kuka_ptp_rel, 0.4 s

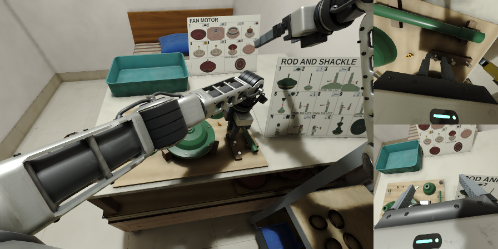R joints 58 25 -21 97 -136 91 7, 602 -170 345, 70 32 -64, 42 -91 0, 110. L joints 67 -24 -63 25 -132 86 -28, 506 -103 53, -1 2 -100, -96 -29 1, 26. Torso joints 462. Base. Head 8 49. Camera 117 11 512, 65 10 -75, 15 -99 0

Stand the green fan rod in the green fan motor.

R: GRIP(65.7)
L: PTP_REL {A1 -0.22, A2 0.29, A3 -0.20, A4 0.86, A5 -0.19, A6 0.06, A7 0.43}
L: GRIP(0.1)
